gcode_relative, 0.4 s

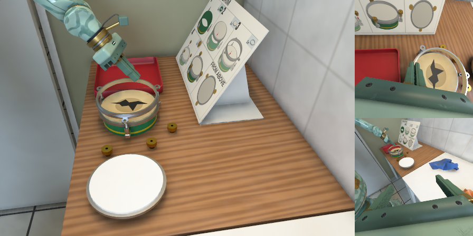R 361 -186 276, 35 81 -47, 94 -34 11, 110. L 435 568 99, 63 -5 -78, -10 -99 -2, 2. Base. Camera 570 -143 504, -1 79 -62, 100 2 0

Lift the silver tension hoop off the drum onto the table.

T2 G91 G1 X-0.1 Y-0.4 Z26.6 A0.0 B0.0 C0.0 S0.0
